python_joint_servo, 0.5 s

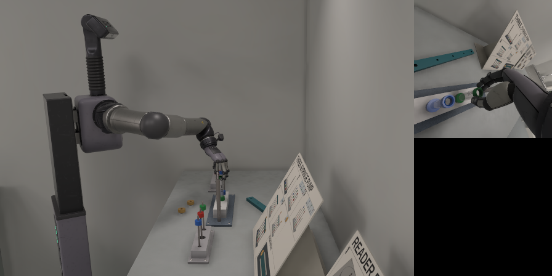R joints 102 79 67 121 -125 -100 123, 410 -354 132, 0 0 -100, 15 -99 0, 21, tips 12 22 105, 20 56 105, 6 57 105, -8 37 47. Torso joints 808. Base. Camera -221 -1709 604, 39 90 -21, 91 -40 -4
arm.servo_j([1.773, 1.377, 1.175, 2.108, -2.175, -1.748, 2.155])
arm.gripper.move(0.021)
arm.move_thumb(0.012, 0.022, 0.105)
arm.move_index(0.020, 0.056, 0.105)
arm.move_middle(0.006, 0.057, 0.105)
arm.move_ring(-0.008, 0.037, 0.047)
torso.move(0.808)
base.move(0.000, 0.000, 0.000)

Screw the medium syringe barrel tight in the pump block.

arm.servo_j([1.815, 1.655, 1.148, 2.248, -2.344, -1.330, 1.452])
arm.gripper.move(0.022)
arm.move_thumb(0.013, 0.021, 0.105)
arm.move_index(0.020, 0.055, 0.105)
arm.move_ring(-0.008, 0.036, 0.048)
